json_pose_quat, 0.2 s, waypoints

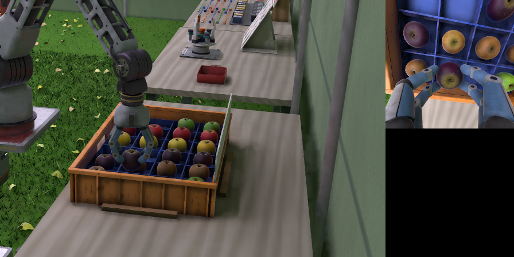R 750 -265 121, 1 0 -100, 98 19 1, 40, tips 19 -28 146, 18 28 146, -18 27 146, -18 -26 146. Base. Camera 1075 -1788 797, -10 93 -35, 99 13 6
{"arm": {"position": [0.750, -0.265, 0.121], "rotation": [0.005, 0.637, 0.771, 0.002], "gripper": 0.040, "thumb": [0.019, -0.028, 0.146], "index": [0.018, 0.028, 0.146], "middle": [-0.018, 0.027, 0.146], "ring": [-0.018, -0.026, 0.146]}, "base": [0.000, 0.000, 0.000]}

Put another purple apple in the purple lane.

{"arm": {"position": [0.750, -0.220, 0.139], "rotation": [0.004, 0.494, 0.869, -0.002], "gripper": 0.025, "thumb": [0.018, -0.010, 0.140], "index": [0.018, 0.002, 0.137], "middle": [-0.018, 0.001, 0.136], "ring": [-0.018, -0.002, 0.137]}}
